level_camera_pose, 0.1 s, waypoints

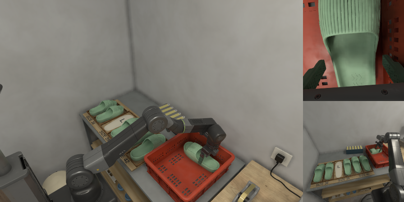R 302 972 803, -10 99 13, 78 0 63, 104. Base. Camera 1034, -2 56 83, 100 3 0
R575743451490599513578500563104 B500500500

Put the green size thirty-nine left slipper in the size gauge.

R576746451490599513578500563104
